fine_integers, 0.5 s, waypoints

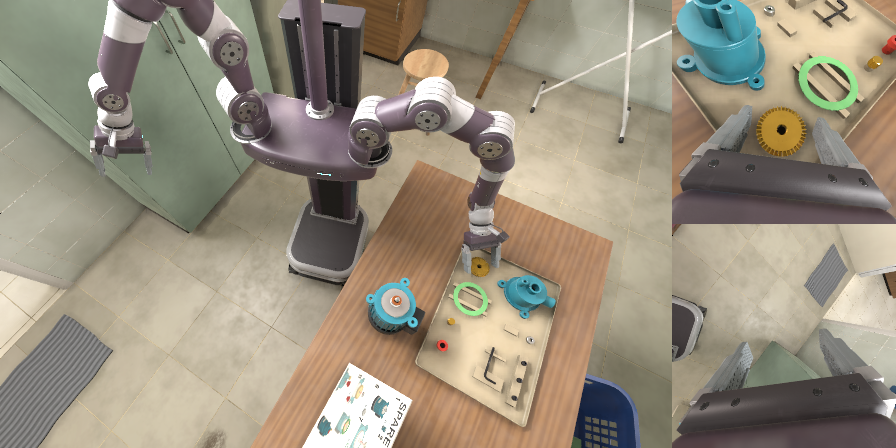R 323 -429 354, 32 -29 -90, 54 -73 42, 94. L 223 620 29, 64 31 -70, 43 -90 0, 86. Base. Camera 653 266 1004, -42 -14 -89, -26 97 -3
32289,-42948,35387,25909,8863,2955,9400,22328,62012,2863,-26804,-6127,-11206,8573,0,0,0

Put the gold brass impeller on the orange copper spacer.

32266,-42976,35382,25916,8865,2944,9400,22307,61953,2313,-26853,-6193,-11149,8573,-6,20,-9
